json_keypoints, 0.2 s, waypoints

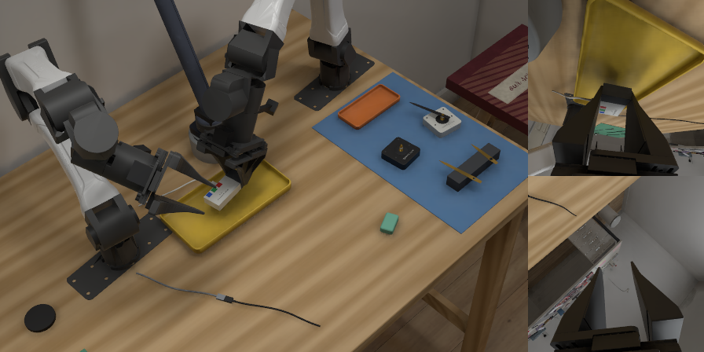R 237 -225 220, 79 43 -44, -12 80 58, 40. L 124 -57 49, 1 -47 -88, 99 10 -4, 35. Camera 854 -662 1071, -50 46 -74, 73 68 -7
{"right": {"points": [142.2, -276.7, 271.9, 240.4, -248.6, 202.2, 233.3, -200.6, 237.1]}, "left": {"points": [122.0, -0.8, 154.6, 151.0, -54.4, 47.6, 96.1, -60.0, 49.8]}}

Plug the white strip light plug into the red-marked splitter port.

{"right": {"points": [142.4, -276.8, 272.0, 240.4, -248.4, 202.3, 233.3, -200.8, 237.0]}, "left": {"points": [121.9, -1.2, 151.8, 148.7, -55.5, 45.2, 98.4, -60.6, 47.2]}}
